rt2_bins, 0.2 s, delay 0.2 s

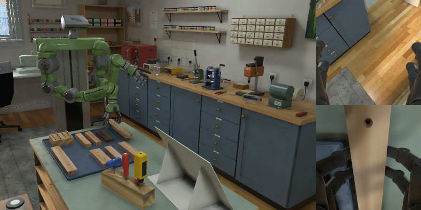R 401 131 45, 0 0 -100, 0 100 0, 42, tips 19 -28 145, 18 30 145, -18 30 146, -18 -28 145. L 452 380 356, 48 70 -53, 71 -66 -24, 126, tips 18 74 147, 18 -74 147, -18 -74 147, -18 74 147. Base. Camera 2185 -688 747, -80 54 -28, 56 83 2

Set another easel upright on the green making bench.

0 128 128 121 128 127 128 199 128 128 128 128 128 128 128 128 128 128 128 128 128 128 128 128 128 128 0 128 128 128 128 128 128 128 128 128 128 128 128 128 128 128
